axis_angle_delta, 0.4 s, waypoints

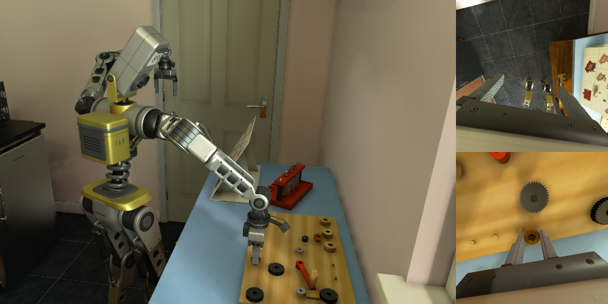R -66 -670 898, -1 1 -100, -93 -37 0, 30. L 497 179 1226, 0 0 -100, 0 -100 0, 110. Base. Camera -972 -1106 1626, 80 49 -35, 53 -85 3

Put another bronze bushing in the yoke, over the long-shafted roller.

right position: 7.2 1.5 3.1; rotation: -0.54 -0.83 0.14 0.7; gripper: 0.0
left position: 0.0 0.0 0.0
base: 0.0 0.0 0.0
